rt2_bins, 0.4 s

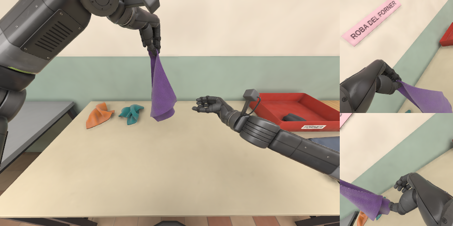R 511 -117 267, 43 87 -26, 90 -44 0, 42, tips 15 18 125, 21 75 125, 4 76 126, -13 76 122, -27 78 109. L 570 49 457, 41 -12 -90, -79 44 -42, 0, tips 15 -40 125, 21 -52 126, 4 -49 125, -13 -47 121, -28 -49 109. Base. Head 0 34. Camera 125 -1 540, 77 0 -64, 0 -100 0

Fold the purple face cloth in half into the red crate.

0 128 139 131 128 128 131 143 128 128 128 128 128 128 128 128 128 128 128 128 128 128 128 133 131 128 129 128 90 254 128 128 128 128 128 128 128 128 128 128 128 128 128 128 128 128 128 128 128 128
